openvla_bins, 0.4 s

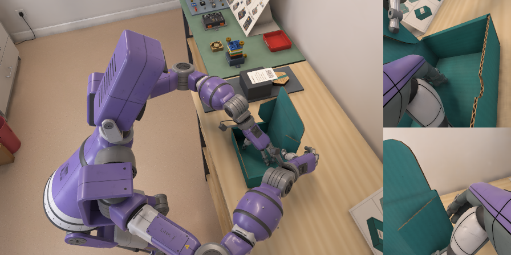R 354 80 1065, 5 -27 96, 99 -7 -7, 59, tips 16 7 125, 21 82 126, 4 82 125, -12 82 122. L 248 106 1209, 13 64 76, -73 -46 50, 96, tips 15 11 123, 21 -101 126, 4 -105 124, -13 -107 122. Base. Camera 1898, -10 -63 -77

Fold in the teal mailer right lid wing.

138 125 130 128 129 128 118 128 131 128 128 128 128 128 128 128 128 128 128 128 128 128 128 128 128 254 128 129 127 128 128 128 128 128 128 128 128 128 128 128 128
